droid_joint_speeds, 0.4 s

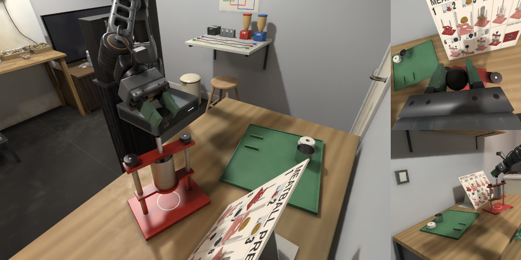R joints 49 10 103 -117 -41 -85, 486 -321 287, 82 -6 -57, -7 -100 0, 41. Torso joints 476. Base. Camera 810 -605 545, -52 62 -58, 78 62 -4

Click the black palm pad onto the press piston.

[0.05, 0.24, -0.23, -0.01, -0.05, -0.02, 0.67, 0.000, 0.000, 0.000, 0.000]
